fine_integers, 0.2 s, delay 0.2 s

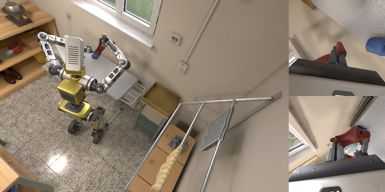R 520 6 1199, 65 50 -58, -53 -26 -81, 5. L 486 69 1032, 54 -72 -44, 44 68 -58, 4. Base. Camera -681 -676 2195, 60 6 -80, 33 -93 18
52036,614,119942,-19335,10998,-4484,452,48629,6905,103239,2466,21684,-9998,387,0,0,0

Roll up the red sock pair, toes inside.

51965,736,119747,-19268,11039,-4362,39,48655,6997,103246,304,22288,-11068,11,-2,-3,0
